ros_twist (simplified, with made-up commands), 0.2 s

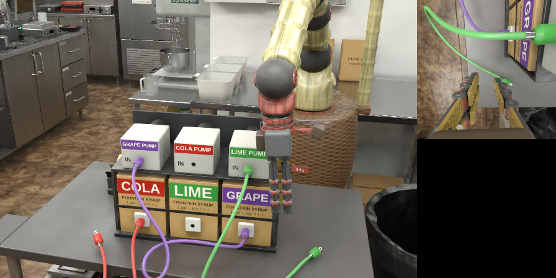R 785 8 195, -2 10 -99, -99 -11 1, 28. Base. Camera 1663 104 697, -89 -27 -38, -29 96 0

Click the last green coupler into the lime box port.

twist: {linear: {x: -0.037, y: 0.076, z: -0.132}, angular: {x: 0.20, y: 0.07, z: 1.20}}
gripper: {position: 0.028}
cmd_vel: {linear: {x: 0.000, y: 0.000}, angular: {z: 0.00}}
